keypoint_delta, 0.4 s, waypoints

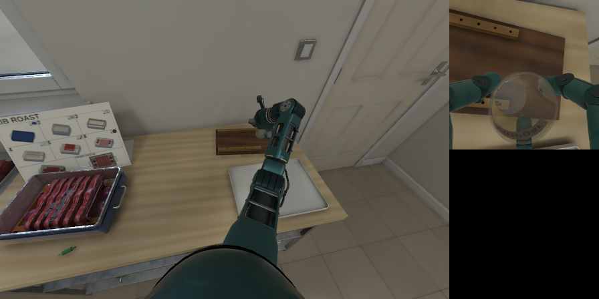R 186 494 608, 13 82 56, 96 3 -27, 51, tips 0 -36 152, 23 14 150, -33 19 152. Base. Head 0 47. Camera 639, 0 73 68, 100 0 0

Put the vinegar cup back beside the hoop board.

R563528529536501497503499490t500514496i490494496m518490494 B500500500
